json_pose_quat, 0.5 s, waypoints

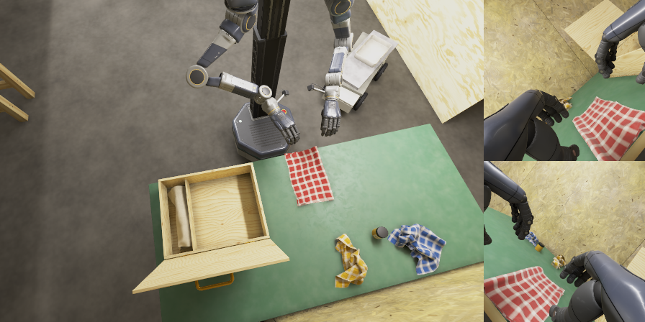R 509 -77 991, 55 21 -81, 75 30 59, 46, tips 15 17 125, 21 77 125, 4 78 125, -13 78 122, -28 80 110. L 509 78 991, 54 -22 -81, -75 31 -58, 46, tips 15 -16 125, 21 -77 125, 4 -77 125, -13 -78 121, -28 -79 109. Base. Camera 1002 -435 2060, -38 9 -92, 24 97 0
{"right": {"position": [0.509, -0.077, 0.991], "rotation": [0.178, 0.532, 0.787, 0.255], "gripper": 0.046, "thumb": [0.015, 0.017, 0.125], "index": [0.021, 0.077, 0.125], "middle": [0.004, 0.078, 0.125], "ring": [-0.013, 0.078, 0.122], "little": [-0.028, 0.080, 0.110]}, "left": {"position": [0.509, 0.078, 0.991], "rotation": [0.172, -0.532, 0.790, -0.253], "gripper": 0.046, "thumb": [0.015, -0.016, 0.125], "index": [0.021, -0.077, 0.125], "middle": [0.004, -0.077, 0.125], "ring": [-0.013, -0.078, 0.121], "little": [-0.028, -0.079, 0.109]}, "base": [0.000, 0.000, 0.000]}

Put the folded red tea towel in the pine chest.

{"right": {"position": [0.525, -0.085, 0.882], "rotation": [0.173, 0.530, 0.790, 0.255], "gripper": 0.044, "index": [0.020, 0.077, 0.125], "middle": [0.004, 0.077, 0.125], "ring": [-0.013, 0.077, 0.122], "little": [-0.028, 0.079, 0.110]}, "left": {"position": [0.524, 0.061, 0.882], "rotation": [0.173, -0.531, 0.790, -0.253], "gripper": 0.044, "thumb": [0.015, -0.017, 0.124], "index": [0.021, -0.076, 0.125], "ring": [-0.013, -0.077, 0.121]}}
